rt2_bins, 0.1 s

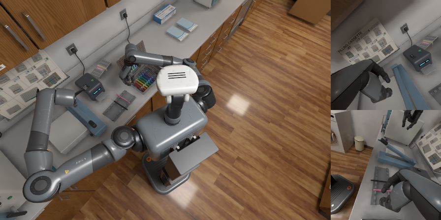R 516 11 195, -19 -20 -96, 0 98 -21, 3, tips 17 32 124, 25 60 125, 6 44 75, -13 40 67. L 458 368 313, 0 0 -100, -90 -43 0, 5, tips 16 -31 123, 25 -61 125, 6 -44 75, -13 -40 67. Base. Camera -150 187 1121, 36 -26 -90, -52 -85 4

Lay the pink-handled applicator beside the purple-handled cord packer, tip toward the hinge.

0 132 139 111 128 128 128 246 128 128 128 128 128 128 128 128 128 128 128 128 128 128 128 128 128 128 243 128 128 128 128 128 128 128 128 128 128 128 128 128 128 128
